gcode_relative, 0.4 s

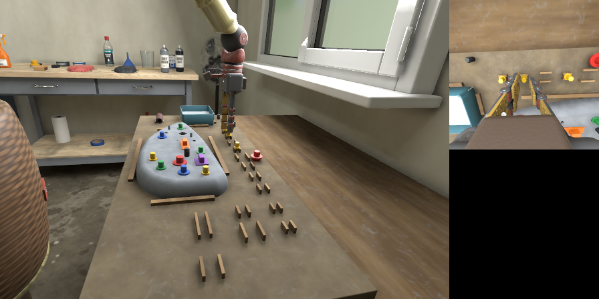R 747 69 68, 0 1 -100, -40 -92 -1, 23. Base. Camera 236 -586 326, 56 73 -39, 81 -59 5

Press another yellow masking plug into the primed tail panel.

G91 G1 X0.0 Y0.2 Z-11.6 A0.0 B0.2 C0.0 S0.0
